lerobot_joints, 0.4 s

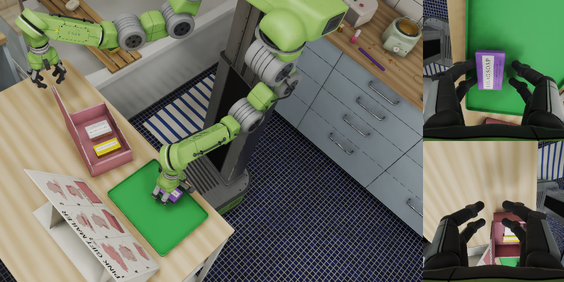R joints 13 13 58 45 113 156 -75, 568 -309 1018, 0 0 -100, -100 8 1, 31, tips 18 -23 146, 18 23 146, -18 24 147, -18 -24 146. L joints 4 -36 65 73 134 128 -31, 402 218 868, 0 0 -100, 95 31 0, 62, tips 18 39 147, 18 -39 147, -18 -39 147, -18 39 146. Torso joints 771. Base. Camera 778 657 2157, -41 -35 -84, -80 58 15
{"right_j1.pos": 13.0, "right_j2.pos": 13.0, "right_j3.pos": 57.8, "right_j4.pos": 44.8, "right_j5.pos": 113.3, "right_j6.pos": 155.7, "right_j7.pos": -75.0, "right_grip.pos": 24, "right_thumb_x.pos": 18.5, "right_thumb_y.pos": -23.3, "right_thumb_z.pos": 146.4, "right_index_x.pos": 18.4, "right_index_y.pos": 23.5, "right_index_z.pos": 146.4, "right_middle_x.pos": -18.4, "right_middle_y.pos": 23.6, "right_middle_z.pos": 146.5, "right_ring_x.pos": -18.4, "right_ring_y.pos": -23.9, "right_ring_z.pos": 146.3, "left_j1.pos": 3.7, "left_j2.pos": -35.8, "left_j3.pos": 64.9, "left_j4.pos": 73.1, "left_j5.pos": 134.5, "left_j6.pos": 127.7, "left_j7.pos": -31.4, "left_grip.pos": 49, "left_thumb_x.pos": 18.5, "left_thumb_y.pos": 39.3, "left_thumb_z.pos": 146.6, "left_index_x.pos": 18.4, "left_index_y.pos": -39.0, "left_index_z.pos": 146.7, "left_middle_x.pos": -18.4, "left_middle_y.pos": -39.2, "left_middle_z.pos": 146.6, "left_ring_x.pos": -18.4, "left_ring_y.pos": 38.9, "left_ring_z.pos": 146.5, "t1.pos": 771.0, "forward.pos": 0.0, "left.pos": 0.0, "turn_left.pos": 0.0}

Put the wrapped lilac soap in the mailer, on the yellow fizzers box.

{"right_j1.pos": 13.0, "right_j2.pos": 12.9, "right_j3.pos": 57.8, "right_j4.pos": 44.7, "right_j5.pos": 113.3, "right_j6.pos": 155.7, "right_j7.pos": -75.0, "right_grip.pos": 24, "right_thumb_x.pos": 18.4, "right_thumb_y.pos": -22.7, "right_thumb_z.pos": 146.5, "right_index_x.pos": 18.4, "right_index_y.pos": 23.6, "right_index_z.pos": 146.4, "right_middle_x.pos": -18.4, "right_middle_y.pos": 23.1, "right_middle_z.pos": 146.6, "right_ring_x.pos": -18.4, "right_ring_y.pos": -23.3, "right_ring_z.pos": 145.7, "left_j1.pos": 3.6, "left_j2.pos": -35.4, "left_j3.pos": 63.7, "left_j4.pos": 73.1, "left_j5.pos": 135.3, "left_j6.pos": 126.4, "left_j7.pos": -30.5, "left_grip.pos": 49, "left_thumb_x.pos": 18.5, "left_thumb_y.pos": 39.8, "left_thumb_z.pos": 146.6, "left_index_x.pos": 18.4, "left_index_y.pos": -38.2, "left_index_z.pos": 146.7, "left_middle_x.pos": -18.4, "left_middle_y.pos": -38.7, "left_middle_z.pos": 146.7, "left_ring_x.pos": -18.4, "left_ring_y.pos": 39.3, "left_ring_z.pos": 146.5, "t1.pos": 771.0, "forward.pos": 0.0, "left.pos": 0.0, "turn_left.pos": 0.0}
